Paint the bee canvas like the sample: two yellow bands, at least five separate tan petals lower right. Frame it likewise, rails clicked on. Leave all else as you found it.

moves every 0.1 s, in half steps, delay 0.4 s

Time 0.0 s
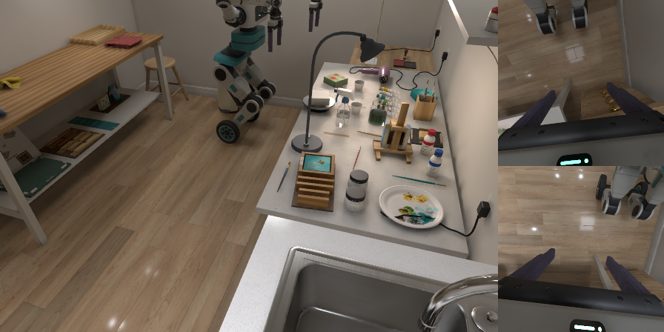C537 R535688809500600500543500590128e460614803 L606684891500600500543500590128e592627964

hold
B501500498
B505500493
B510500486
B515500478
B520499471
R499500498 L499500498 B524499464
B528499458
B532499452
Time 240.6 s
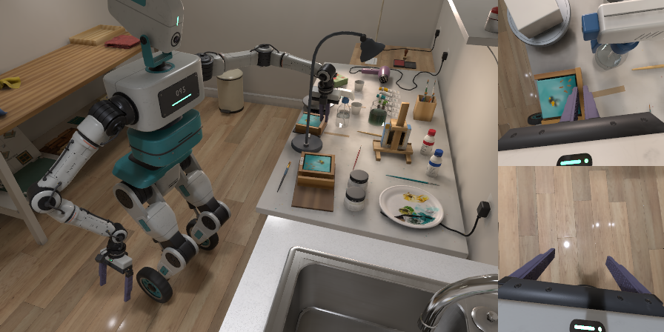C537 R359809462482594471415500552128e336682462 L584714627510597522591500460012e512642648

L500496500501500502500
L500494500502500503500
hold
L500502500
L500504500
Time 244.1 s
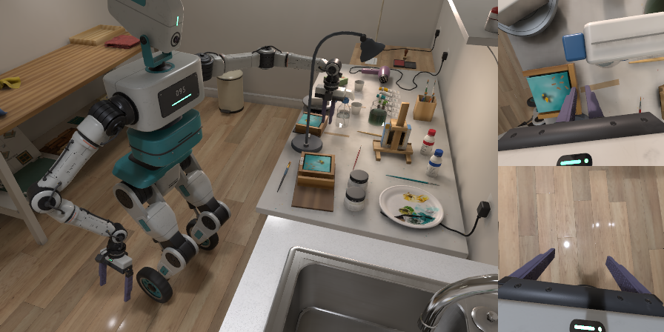C537 R359809462482594471415500552128e336682462 L586715623500600500591500460022e515643644

L502534499
hold
hold
L500526500
L500516500
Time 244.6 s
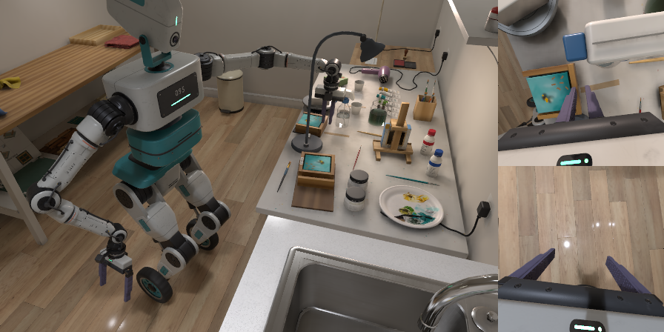C537 R359809462483594471415500552128e336682462 L586715623500600500591500460022e515644644

L499494498
L495470496
L474454494499508496500
L447456491500516493500
L422472487499522491500
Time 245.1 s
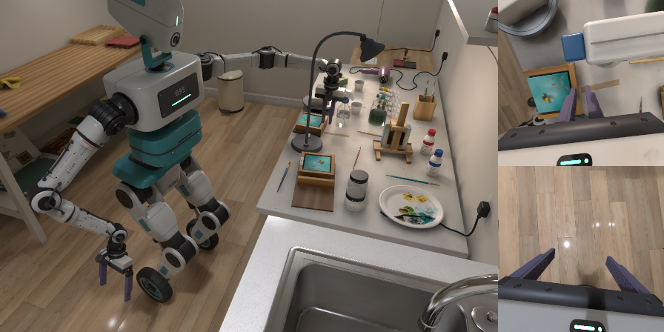C537 R359809462483594471415500552128e336682462 L586715623499600501591501460021e515644644

L404484482499526491500
L394488479500530490500
L393488478501530492500
L396488478501530492500
L398490474503530493500
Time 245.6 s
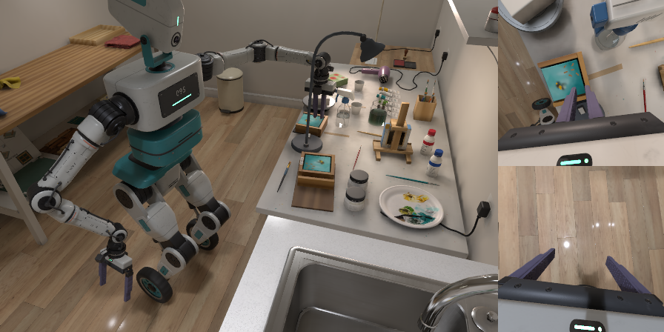C537 R359809462482594471415500552128e336682462 L573706620506600500585495448021e506640656

L411490458503530493500
L427492439504530495500
L445496419505530497500
L455498407506528498500
L461498400506528498500
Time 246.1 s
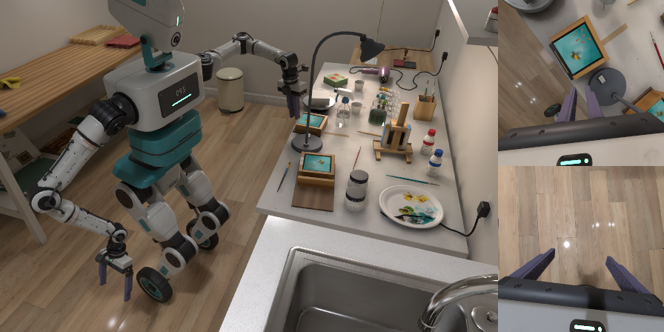C537 R359809462482594471415500552128e336682462 L545702613515599500566489426021e488635671

L462498399505528497500e578514437
L476498401505528497500
L495498403506528498500
L519504403504524499500
L539506403502522499500
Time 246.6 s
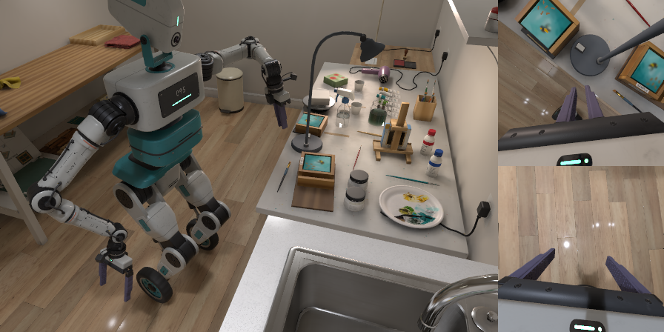C537 R359809462482594471415500552128e336682462 L530701587520598500541492409021e502639661

L549506404502522499500
L552506404502524499500
L552506404503522498500
L550506405503522498500e524500409
L550508405503522498500e518494411
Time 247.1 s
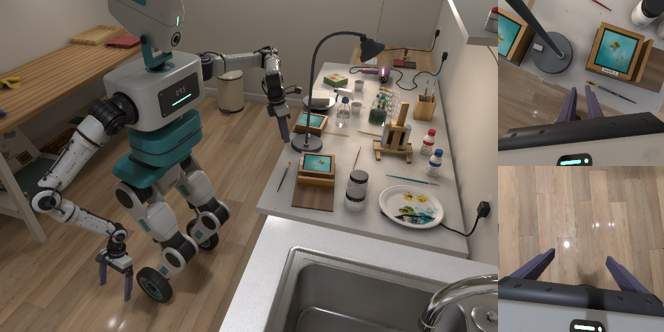C537 R359809462482594471415500552128e336682462 L536702560521598500518496402021e519643635

L553506406500524497500
L553506406500524497500
L552502411502524496500
L541502434501522494500
L529500457497518495500
